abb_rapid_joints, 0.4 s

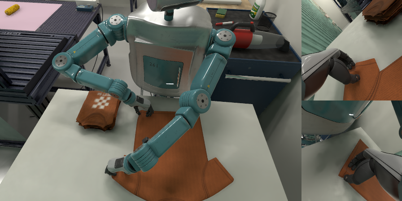R joints 76 43 -91 127 79 -52 -25, 315 -51 16, 0 1 -100, -24 97 0, 27, tips 15 25 125, 21 67 125, 4 67 125. L joints 78 -8 -56 29 76 -62 -53, 624 -57 16, 0 -1 -100, -24 97 -1, 30, tips 15 -24 125, 22 -70 125, 4 -68 125. Torso joints 242. Base. Camera 814 117 751, -62 -16 -77, -27 96 1
T_ROB_R: MoveAbsJ [75.7,42.6,-91.0,126.5,79.2,-51.9,-24.8], vmax, fine, tool0;
T_ROB_R: g_MoveTo 26.5;
T_ROB_R: Set_thumb [15.5,25.3,124.5];
T_ROB_R: Set_index [20.8,67.1,125.4];
T_ROB_R: Set_middle [4.2,66.6,125.1];
T_ROB_L: MoveAbsJ [78.4,-8.1,-55.7,28.9,76.3,-61.6,-52.8], vmax, fine, tool0;
T_ROB_L: g_MoveTo 29.9;
T_ROB_L: Set_thumb [15.4,-24.2,124.5];
T_ROB_L: Set_index [21.5,-70.2,125.2];
T_ROB_L: Set_middle [4.4,-68.0,125.3];
Set_torso [242.5];
Set_base [0.0,0.0,0.0];

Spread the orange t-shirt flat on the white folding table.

T_ROB_R: MoveAbsJ [75.5,41.6,-91.3,126.1,78.4,-52.2,-24.0], vmax, fine, tool0;
T_ROB_R: g_MoveTo 11.4;
T_ROB_R: Set_thumb [15.5,33.4,124.6];
T_ROB_R: Set_index [20.8,59.1,125.4];
T_ROB_R: Set_middle [4.3,58.4,125.1];
T_ROB_L: MoveAbsJ [77.4,-6.5,-55.9,31.3,75.9,-62.0,-52.0], vmax, fine, tool0;
T_ROB_L: g_MoveTo 16.3;
T_ROB_L: Set_thumb [15.1,-31.6,124.6];
T_ROB_L: Set_index [21.5,-64.6,125.2];
T_ROB_L: Set_middle [4.4,-59.9,125.3];
Set_base [0.0,-0.1,0.0];
